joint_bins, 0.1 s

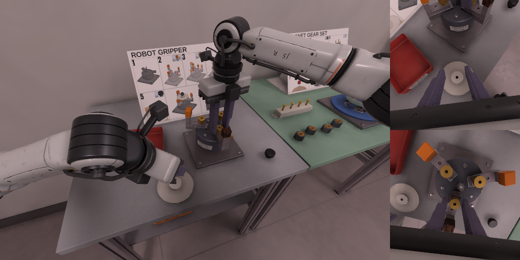R joints 95 18 -87 72 -87 96 29, 538 -86 126, 0 0 -100, 43 -90 0, 33. L joints 63 32 -64 134 -128 99 59, 410 53 100, 45 -23 -86, -46 -89 0, 47. Torso joints 360. Head -1 43. Camera 153 -2 475, 73 -1 -68, -2 -100 0

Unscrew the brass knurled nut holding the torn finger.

128 128 128 128 128 128 172 66 128 128 128 128 128 128 128 93 128 128 128
